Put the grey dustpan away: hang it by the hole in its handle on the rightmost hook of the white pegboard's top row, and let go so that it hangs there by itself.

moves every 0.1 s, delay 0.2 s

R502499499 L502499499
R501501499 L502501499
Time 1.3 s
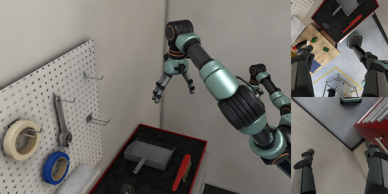C531 R665728614500600500408500461126t500425646i512574647m488574647e694697545 L528627467500600500592500539126t500575645i512426647m488426647e566600404

R501506499e500505501 L502506499e500506502
R501513499e500513501 L502512499e501513503
R502518499e500518501 L502518499e501518502
R502523500e500521500 L502523499e498522500
R501525499e500522500 L502524499e498523500
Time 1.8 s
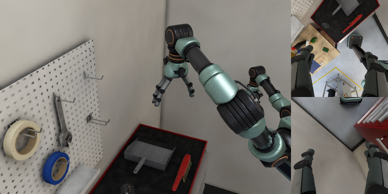C531 R665732614500600500408500461126t500425646i512574647m488574647e694700545 L528630467500600500592500539126t500575645i512426647m488426647e566604404

R501523499e500521500 L501522499e499522501
R501520499e500519501 L502520499e500520502
R502519499e500519501 L502519499e500520502
R502520499e500519500 L502520499e500520501
R502518499e500518501 L502519499e500519502
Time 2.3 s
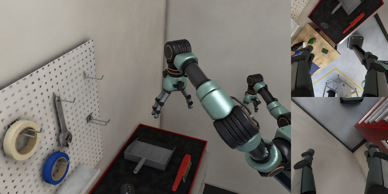C531 R665746614500600500408500461126t500425646i512574647m488574647e695712545 L528644467500600500592500539126t500575645i512426647m488426647e565616404

R501519499e500518501 L502519499e500519502
R501519499e500519501 L502519499e500519502
R501519499e500519501 L502518499e500519502
R501519499e500519501 L502519499e501519502
R501517499e500518501 L502517499e501518503
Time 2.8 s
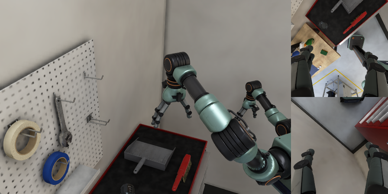C531 R665757614500600500408500461126t500425646i512574647m488574647e695723545 L528655467500600500592500539126t500575645i512426647m488426647e565627404

R502514499e500517502 L502514499e503516505
R502508499e500511502 L502507499e503510505
hold
L502499499
R501499499
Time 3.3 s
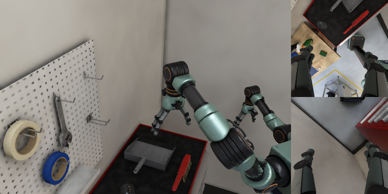C531 R665764614500600500408500461126t500425646i512574647m488574647e694733545 L528663467500600500592500539126t500575645i512426647m488426647e566637405

hold
hold
L500503502500497500500
L499507505500493500500
L496512509500488499500
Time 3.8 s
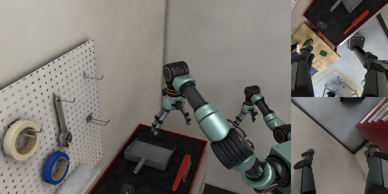C531 R665764614500600500408500461126t500425646i512574647m488574647e694733545 L528663467500600500592500539126t500575645i512426647m488426647e566637405

L494518512500483499500
L491523517500478498500
L489528520500474498500
L488531522500471498500
L488531523501470498500
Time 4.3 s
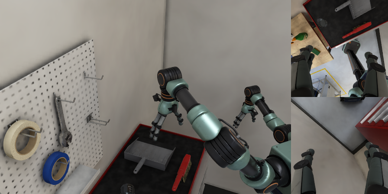C531 R665764614500600500408500461126t500425646i512574647m488574647e694733545 L524673474503600500575498566126t500575645i512426647m488426647e562638408

L487532523501469498500
L487532523501469498500
L488531523500469498500
L488532524500468498500
L488532524501469498500
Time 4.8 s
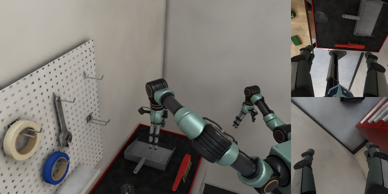C531 R665764614500600500408500461126t500425646i512574647m488574647e694733545 L516691487507600503526495596126t500575645i512426647m488426647e555642417

L488533524501469498500
L487532522500469498500
L487532523500469498500
L488531523501470498500
L488532523501469498500
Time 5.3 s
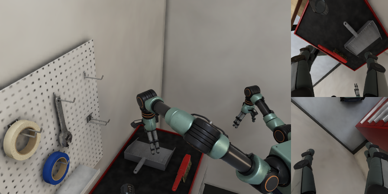C531 R665764614500600500408500461126t500425646i512574647m488574647e694733545 L508710501509599507467496594126t500575645i512426647m488426647e550645430

L488532523501469498500
L489532522500472498500
L490532520500476498500
L491533518501480499500
L492533515501485500500
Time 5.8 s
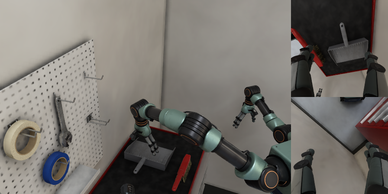C531 R665764614500600500408500461126t500425646i512574647m488574647e694733545 L500729514508599512422499562126t500575645i512426647m488426647e547651446

L494533513500488500500
L495533511500491500500
L495534510501494500500
L496527508501496500500
L498517505500497500500
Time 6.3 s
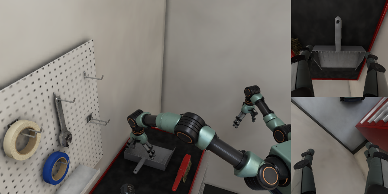C531 R665764614500600500408500461126t500425646i512574647m488574647e694733545 L495748522506599514409500541126t500575645i512426647m488426647e545660460

R502499499 L500507502
hold
hold
hold
L502499499
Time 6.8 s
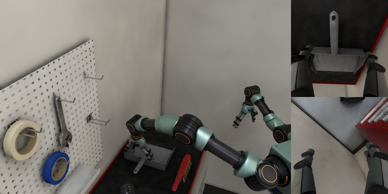C531 R665764615500600500408500461126t500425646i512574647m488574647e694733545 L494755525506599514407500537126t500575645i512426647m488426647e545666465

hold
L503498499
L504497498
hold
hold
hold
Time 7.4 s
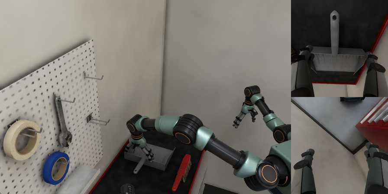C531 R665764615500600500408500461126t500425646i512574647m488574647e694733545 L494755524506599514407500538126t500575645i512426647m488426647e545666465

L501505500
L501511500
L500515501501500500500
L500516501
L501514501
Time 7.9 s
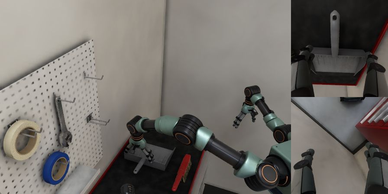C531 R665764614500600500408500461126t500425646i512574647m488574647e694733545 L494757525506599514407500537126t500575645i512426647m488426647e545667466

L501510501
hold
L502500499500499500500
hold
hold
